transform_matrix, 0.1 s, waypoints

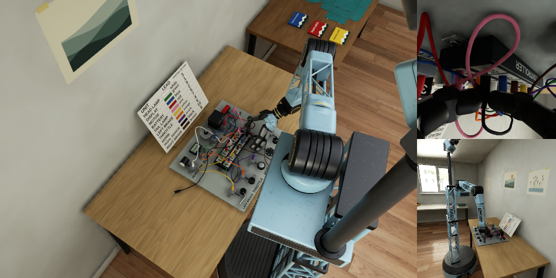R 342 -439 77, 61 55 -58, -68 73 -2, 5, tips 0 -17 159, 30 94 176, 0 11 161, -30 94 176. Base. Camera 167 583 1657, 19 -49 -85, -93 -38 0
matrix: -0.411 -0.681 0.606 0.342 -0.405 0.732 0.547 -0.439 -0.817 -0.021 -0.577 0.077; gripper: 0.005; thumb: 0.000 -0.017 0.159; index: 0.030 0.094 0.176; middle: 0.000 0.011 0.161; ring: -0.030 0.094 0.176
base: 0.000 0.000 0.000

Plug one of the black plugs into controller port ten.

matrix: -0.411 -0.681 0.606 0.342 -0.405 0.732 0.548 -0.439 -0.817 -0.020 -0.576 0.068; gripper: 0.000; thumb: 0.000 -0.008 0.154; middle: 0.000 -0.005 0.151
base: 0.000 0.000 -0.001
